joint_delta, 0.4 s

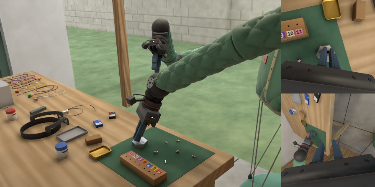R joints 67 27 -48 117 -101 86 -74, 689 62 186, 18 62 -76, -39 -67 -64, 24. L joints -43 129 27 115 -101 48 74, 779 405 34, 43 9 -90, 22 -98 0, 8. Torso joints 536. Camera 732 1359 568, 2 -93 -36, -100 0 -7

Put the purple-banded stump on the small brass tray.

L502501499502493501506497
